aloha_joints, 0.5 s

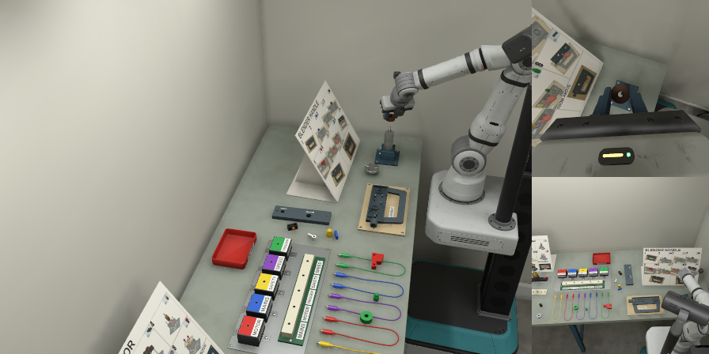R joints -3 -21 137 -37 56 -93, 350 -98 197, 24 -49 -84, -91 -43 0, 31. Torso joints 415. Base. Camera 202 1760 1269, 27 -76 -59, -95 -30 -5
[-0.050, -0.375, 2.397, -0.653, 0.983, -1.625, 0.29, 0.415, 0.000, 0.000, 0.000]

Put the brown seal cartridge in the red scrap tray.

[-0.279, -0.295, 2.215, -0.620, 1.081, -1.674, 0.01, 0.415, 0.000, 0.000, 0.000]
